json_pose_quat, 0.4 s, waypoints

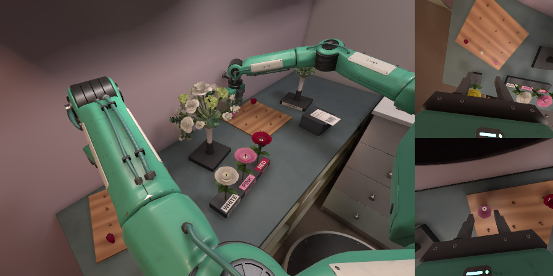R 778 -296 76, 1 0 -100, -20 -98 0, 47. L 708 385 284, 1 -1 -100, -7 -100 1, 53. Base. Camera 349 553 687, 44 -62 -65, -83 -56 -3
{"right": {"position": [0.778, -0.296, 0.076], "rotation": [0.002, -0.995, 0.100, -0.002], "gripper": 0.047}, "left": {"position": [0.708, 0.385, 0.284], "rotation": [0.004, 0.999, -0.034, 0.004], "gripper": 0.053}, "base": [0.000, 0.000, 0.000]}

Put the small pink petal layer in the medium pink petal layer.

{"right": {"position": [0.778, -0.297, 0.049], "rotation": [0.002, -0.994, 0.105, -0.002]}, "left": {"position": [0.708, 0.386, 0.284]}}
